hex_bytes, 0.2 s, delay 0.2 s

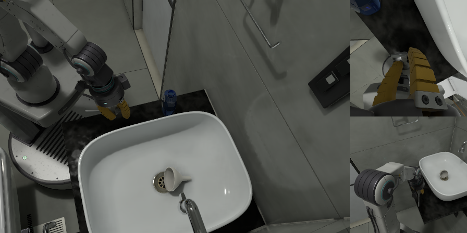R -88 733 362, 24 97 -10, 2 -11 -99, 29. Camera 1611, 11 89 44, 99 -13 0

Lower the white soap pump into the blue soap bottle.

95D7C276779E9D3844C3F
